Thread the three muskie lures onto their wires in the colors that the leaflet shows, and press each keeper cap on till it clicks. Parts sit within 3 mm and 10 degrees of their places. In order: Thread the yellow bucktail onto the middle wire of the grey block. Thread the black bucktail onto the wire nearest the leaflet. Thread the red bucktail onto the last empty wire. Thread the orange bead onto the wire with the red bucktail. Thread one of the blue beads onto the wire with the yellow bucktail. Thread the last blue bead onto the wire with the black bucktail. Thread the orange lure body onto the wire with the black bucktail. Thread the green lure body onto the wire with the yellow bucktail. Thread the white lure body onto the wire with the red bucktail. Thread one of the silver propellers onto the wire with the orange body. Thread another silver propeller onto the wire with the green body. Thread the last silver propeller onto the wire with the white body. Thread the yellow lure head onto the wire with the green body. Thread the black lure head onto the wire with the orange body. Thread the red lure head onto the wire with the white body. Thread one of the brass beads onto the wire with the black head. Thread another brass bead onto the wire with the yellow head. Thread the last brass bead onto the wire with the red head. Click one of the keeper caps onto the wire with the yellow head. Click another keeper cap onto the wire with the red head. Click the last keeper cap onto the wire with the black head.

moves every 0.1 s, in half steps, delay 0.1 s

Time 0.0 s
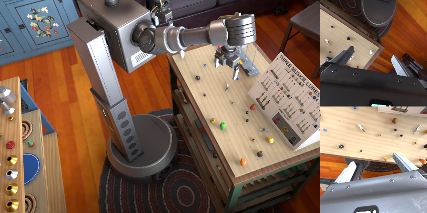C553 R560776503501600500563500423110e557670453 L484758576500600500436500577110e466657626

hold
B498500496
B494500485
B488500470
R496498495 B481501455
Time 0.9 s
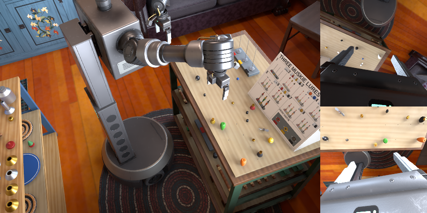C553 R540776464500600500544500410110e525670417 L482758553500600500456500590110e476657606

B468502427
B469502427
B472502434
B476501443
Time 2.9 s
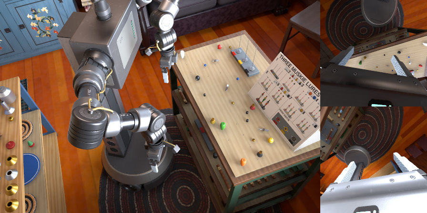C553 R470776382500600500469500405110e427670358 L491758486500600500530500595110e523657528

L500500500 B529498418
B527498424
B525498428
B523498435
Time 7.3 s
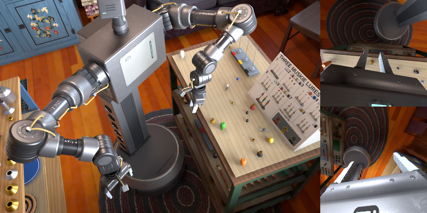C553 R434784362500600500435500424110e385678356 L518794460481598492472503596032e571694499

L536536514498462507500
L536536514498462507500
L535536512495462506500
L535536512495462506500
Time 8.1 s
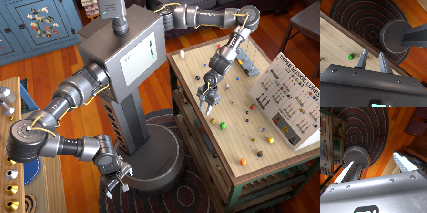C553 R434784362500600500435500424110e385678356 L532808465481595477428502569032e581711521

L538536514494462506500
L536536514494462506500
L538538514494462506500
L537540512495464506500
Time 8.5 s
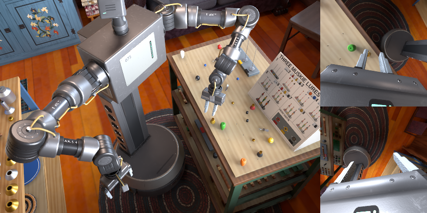C553 R434784362500600500435500424110e385678356 L540816468484593468412501547032e583720533

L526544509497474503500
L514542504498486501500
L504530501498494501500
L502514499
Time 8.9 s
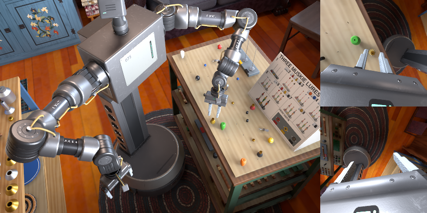C553 R434784362500600500435500424110e385678356 L544824469487592464406500535032e583727538

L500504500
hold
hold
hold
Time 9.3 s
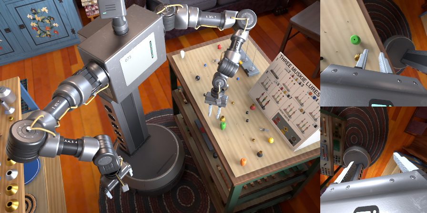C553 R434784362500600500435500424110e385678356 L544825469487592464406500535032e583727538

hold
L515494502500496500500e501488504
L535486506500488500500
L560480511500480500500
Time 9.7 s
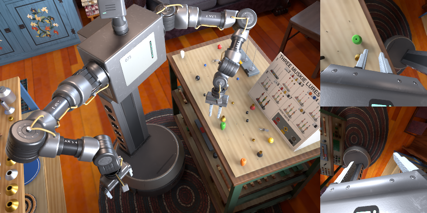C553 R434784362500600500435500424110e385678356 L547823469488592464405500531032e583725539

L572480516500476500500
L556498512500482500500
L527518506500490500500
L509522501
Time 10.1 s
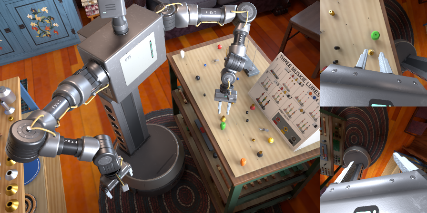C553 R434784362500600500435500424110e385678356 L558823471492592462402500519032e583724546

L502514499
hold
hold
hold
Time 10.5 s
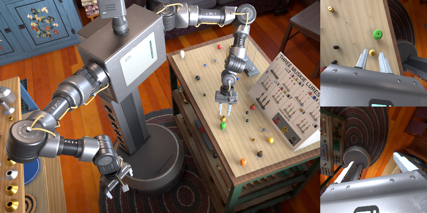C553 R434784362500600500435500424110e385678356 L558825471493592462402500519032e583725545

L500516500
L501530502
L499536502
L501532502
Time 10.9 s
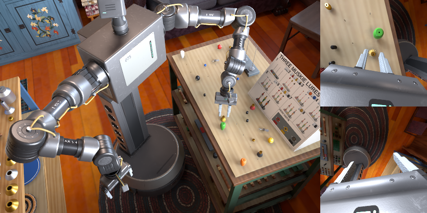C553 R434784362500600500435500424110e385678356 L558829471493592463402500519032e582728545

L498524501
L500512500
hold
hold
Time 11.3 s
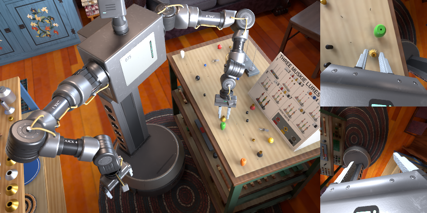C553 R434784362500600500435500424110e385678356 L558833471493592462402500519032e582731544

L500500500500500500468
hold
hold
hold
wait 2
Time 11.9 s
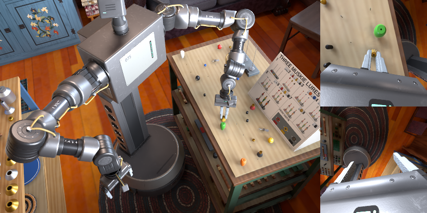C553 R434784362500600500435500424110e385678356 L558833471493592462402500519013e582731544

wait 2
L500492500
L500484500e504482499
L501470502500498500500
L503460510500496500500
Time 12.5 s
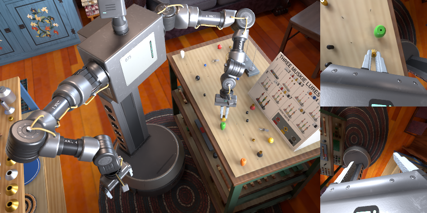C553 R434784362500600500435500424110e385678356 L558831471493592462402500519013e583728545

L516448537500484500500
L530442564500474500500
L538446584500466500500
L541454592500462500500
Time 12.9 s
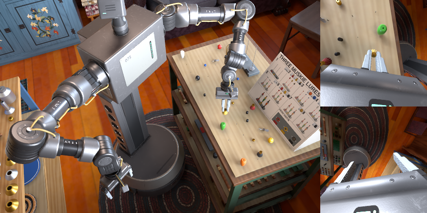C553 R434784362500600500435500424110e385678356 L562820480498592462400500506013e582721560

L541460592500460500500
L543460592500460500500e464472603
L542460590502462499500
L541460592502462499500
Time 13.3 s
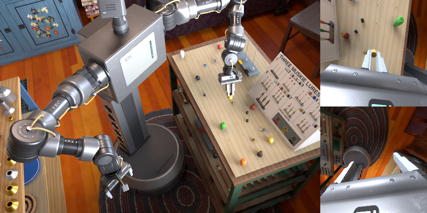C553 R434784362500600500435500424110e385678356 L571811499509592462403500477013e575715582

L541460592500462500500
L542458596500460500500
L541460594500460500500
L543460592502462499500
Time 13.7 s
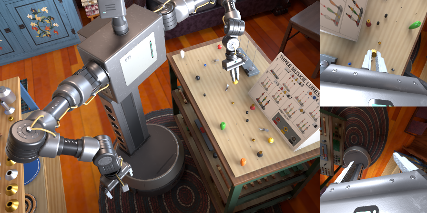C553 R434784362500600500435500424110e385678356 L580802519519592466413500451013e562715602

L543460592502462501500
L543460593502462501500
L542460596500460500500e438520550
L542460596500460500500e446522542
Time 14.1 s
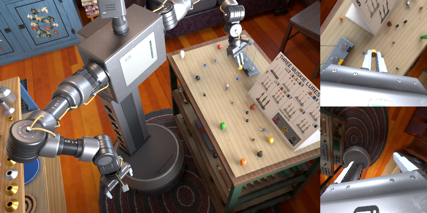C553 R434784362500600500435500424110e385678356 L590793541528592474432499426013e549717615

L541458594502460499500e456520532
L541458594502462499500e462508526
L543460592502462499500e469494522
L541460594502460499500e477482515
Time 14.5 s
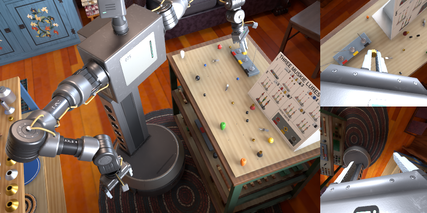C553 R434784362500600500435500424110e385678356 L598785558533592481452499412013e540720621

L541462592502462499500e481472514
Re500502500 L537470587502464499500e485466511
L527496561502476499500e492474507
L515520529502488499500e497488503
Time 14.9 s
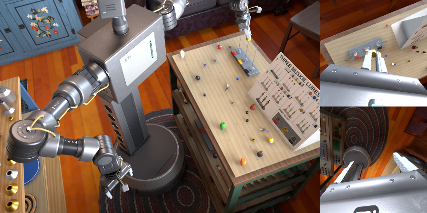C553 R434784362500600500435500424110e385678356 L606779576537592491477499403013e536714624

L509526508e500496500
L504516501
hold
hold
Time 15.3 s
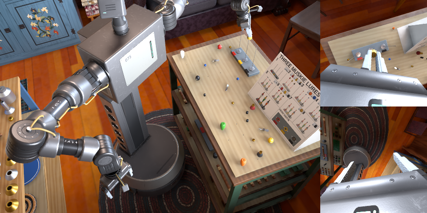C553 R434784362500600500435500424110e385678356 L607783578538592492480500402013e536714624

L498500501
hold
hold
L498502501
L497506503500498500500
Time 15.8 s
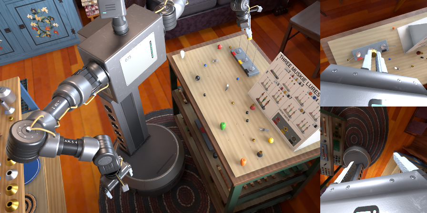C553 R434784362500600500435500424110e385678356 L607783578538592492480500402013e536714624

L497508503
L501510502
L502510499
hold
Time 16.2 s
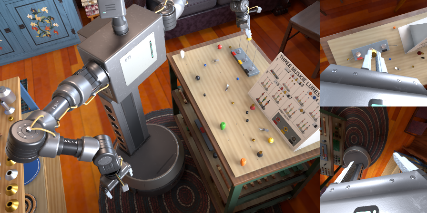C553 R434784362500600500435500424110e385678356 L607785579538592493480500402013e536714624

hold
L498500501
hold
hold
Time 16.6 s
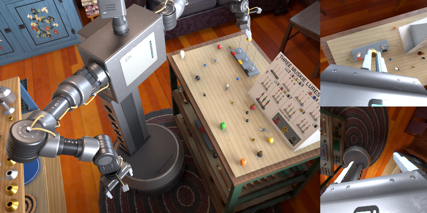C553 R434784362500600500435500424110e385678356 L607785579538592493480500402013e536714624

hold
L500520500
L500542500
L500566500
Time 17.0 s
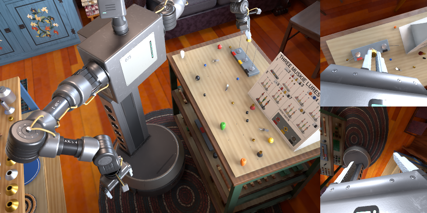C553 R434784362500600500435500424110e385678356 L607790579537592493481500402013e536714624

L500582500
L500592500
L500594500
L499592498
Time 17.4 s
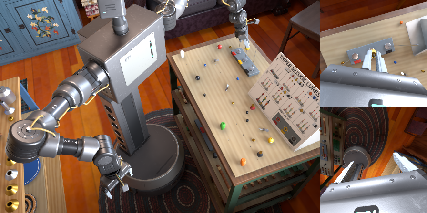C553 R434784362500600500435500424110e385678356 L607808579537592493480500402013e541714621

L498588499
L498572501
L500552500
L500530500
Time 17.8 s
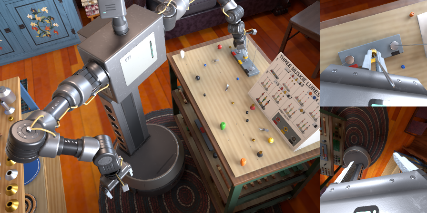C553 R434784362500600500435500424110e385678356 L607823579537592493480500402013e547716616

L500514500500500500513
L500504500
hold
hold
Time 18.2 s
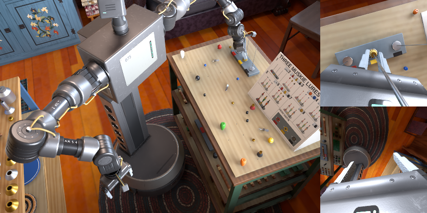C553 R434784362500600500435500424110e385678356 L607825579537592493480500402026e549717615

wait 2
L498494501
L496486501
L486478502e474500516
L468474499
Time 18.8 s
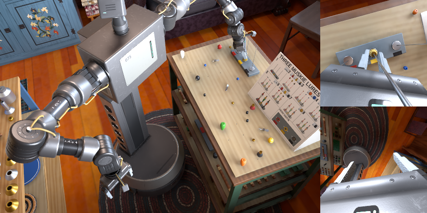C553 R434784362500600500435500424110e385678356 L606823579538592493481500402026e546717617

L444474480498502501500
L428480455500502500506
L447488422500502500500
L477494396500504500500
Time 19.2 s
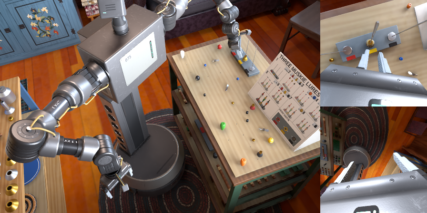C553 R434784362500600499435500424110e385678356 L593819571538592492479500402029e543716620

L500500383
L506502381501504502500
L506500383
L505500386500502500500
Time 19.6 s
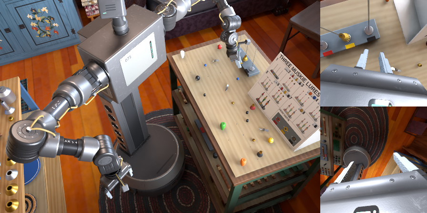C553 R434784362500600500435500424110e385678356 L593819549537592491477500403032e559719605

L502500384500504500500e579510396
L504500384500504500500
L506498383
L505500386500502500500
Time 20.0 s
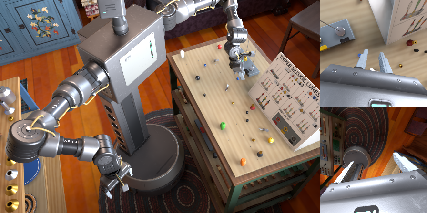C553 R434784362500600500435500424110e385678356 L594819525537592490475500403032e574721583

L505500386500504500500
L505500386500504500500
L504500384500504500500e530502378
L503500386
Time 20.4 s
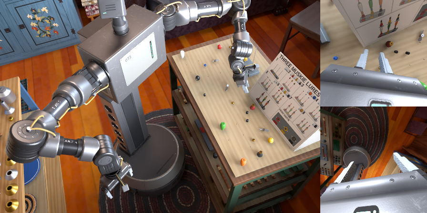C553 R434784362500600499435500424110e385678356 L595819501537592489473500404032e582723558

L504498384500504500500
L505500386
L505498386
L505500386499504498500
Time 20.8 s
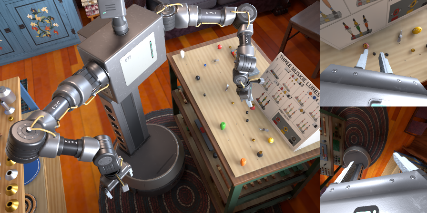C553 R434784362500600500435500424110e385678356 L595819477536593489471500404032e583724534

L504500384
L504500384500504500500e477504392
L504498384e471502390
L505498386500504500500e467502399
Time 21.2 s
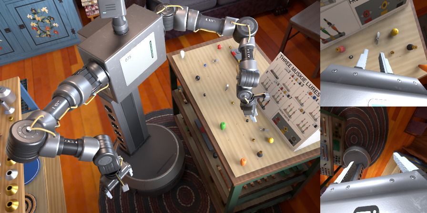C553 R434784362500600499435500424110e385678356 L596819453536593488468500405032e578725511

L503498386e458506398
L505498386499504498500
L506498389
L504504396
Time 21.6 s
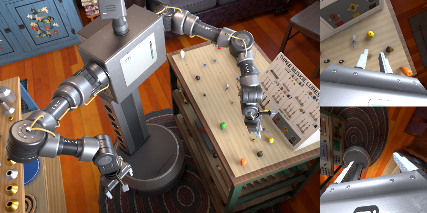C553 R434784362500600499435500424110e385678357 L597819429536593488466500406032e567728489

L503518426498502499500
L501530462
L503528491
L502518501
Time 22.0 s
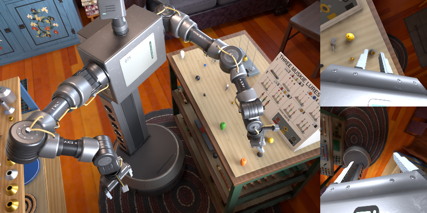C553 R434785361500600500435500424110e385678357 L597823415536592487465500406032e557733478

L502506501
hold
hold
hold
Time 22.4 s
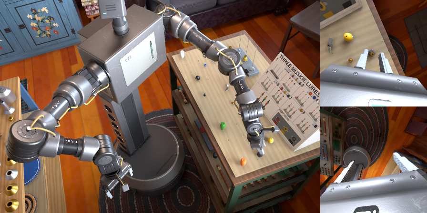C553 R434784362500600500435500424110e385678357 L597824415536592486465500406032e557734478

L499516502
L497532503
L497538503
L500530500500500500500
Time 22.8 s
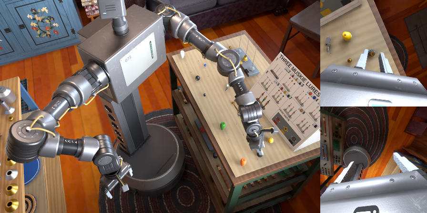C553 R434784362500600500435500424110e385678357 L596828416536592486465500406032e555737477

L500524500
L500514500
hold
hold
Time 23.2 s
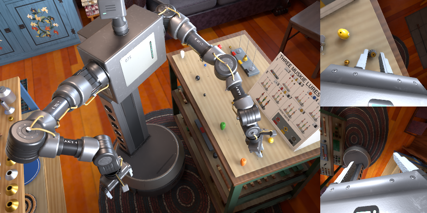C553 R434784362500600500435500424110e385678357 L597833416536592486465500406032e553740476

L500500500500500500468
hold
hold
hold
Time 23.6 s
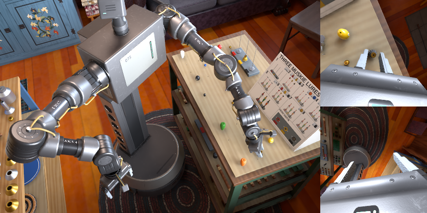C553 R434784362500600500435500424110e385678357 L597833416536592486465500406018e553740476

hold
L501500502
hold
hold
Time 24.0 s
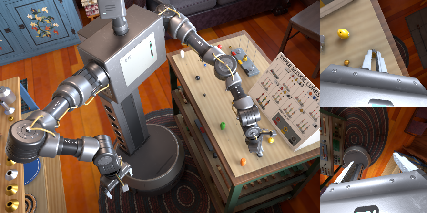C553 R434784362500600500435500424110e385678357 L596833416536592486465500406013e553740477

hold
L500494500
L500484500
L502470506
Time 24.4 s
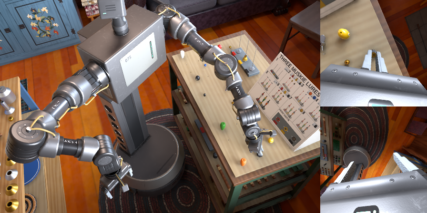C553 R434784362500600500435500424110e385678357 L597831416536592486465500406013e554739477

L505460515
L513454544
L522450573
L527450594
